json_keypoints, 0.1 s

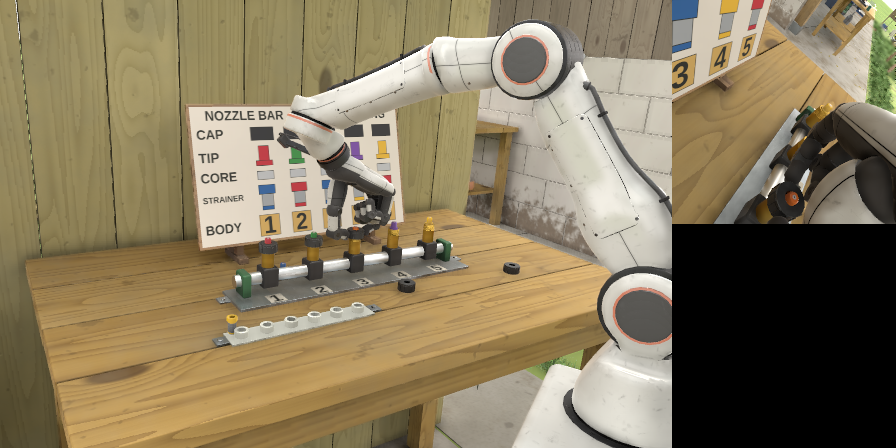R 616 -206 90, -2 -2 -100, -36 -93 3, 22, tips 23 37 154, 24 96 156, 9 62 98, -14 58 87, -31 57 77. Base. Camera 77 825 467, 48 -83 -29, -86 -51 5
{"arm": {"points": [618.9, -204.0, 209.6, 623.6, -187.1, 89.1, 608.6, -225.8, 90.2], "thumb": [23.4, 36.6, 154.3], "index": [24.2, 96.4, 156.2], "middle": [9.3, 62.5, 98.1], "ring": [-13.9, 58.0, 87.5], "little": [-31.2, 56.7, 77.4]}, "base": [0.0, 0.0, 0.000]}

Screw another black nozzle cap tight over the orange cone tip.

{"arm": {"points": [615.6, -204.4, 211.0, 614.9, -186.8, 90.5, 615.8, -227.8, 91.5], "thumb": [23.8, 36.9, 154.3], "index": [24.2, 96.4, 156.3], "middle": [8.3, 61.5, 105.1], "ring": [-13.9, 58.0, 90.4], "little": [-30.4, 57.2, 81.2]}, "base": [-0.1, -0.1, 0.000]}
